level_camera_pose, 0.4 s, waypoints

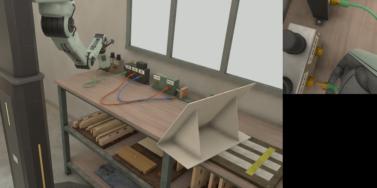R -251 653 1958, -22 64 74, 37 76 -54, 2, tips 21 40 128, 24 67 131, 8 54 75, -14 52 67. Base. Camera 694, 2 40 91, 100 -5 0
R437663739478564574537576446002t500500500i500500500m500500500r500500500 B500500500

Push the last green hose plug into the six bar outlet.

R438663740477563575537576447000t503511495i503489494
